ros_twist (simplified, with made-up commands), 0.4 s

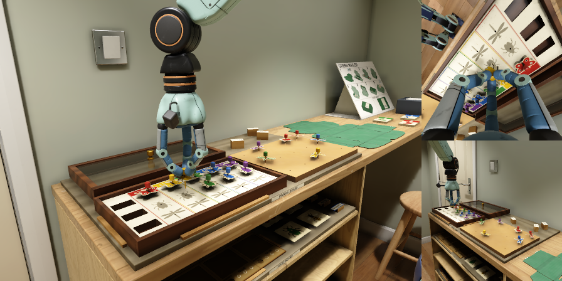R 404 258 90, -1 0 -100, 97 25 -1, 5, tips 0 -9 146, 10 6 146, -9 5 146. Base. Camera -35 561 291, 74 -62 -27, -65 -76 -3

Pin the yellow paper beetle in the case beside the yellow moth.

twist: {linear: {x: 0.000, y: 0.002, z: -0.007}, angular: {x: 0.00, y: 0.00, z: 0.00}}
gripper: {position: 0.000}
thumb: {thumb_x: 0.000, thumb_y: -0.002, thumb_z: 0.002}
index: {index_x: 0.000, index_y: 0.000, index_z: 0.000}
middle: {middle_x: 0.002, middle_y: 0.003, middle_z: 0.001}
cmd_vel: {linear: {x: 0.000, y: 0.000}, angular: {z: 0.000}}
